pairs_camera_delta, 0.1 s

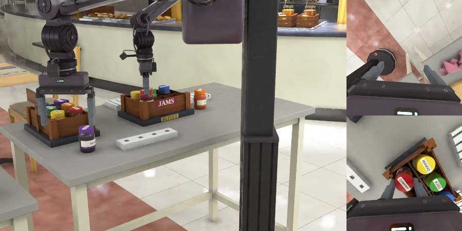R -112 -105 1901, 2 96 29, -13 -29 95, 49. L -261 14 1142, 2 96 29, -99 -1 10, 110. Base. Camera 586, -2 -96 -29

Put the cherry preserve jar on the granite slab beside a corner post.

R: position x=+1 y=+16 z=+5 rotation rx=+0.0 ry=-0.1 rz=+0.3 grip=-11 | L: position x=+0 y=+0 z=+0 | base forward=+0 left=+0 turn_left=+0.0
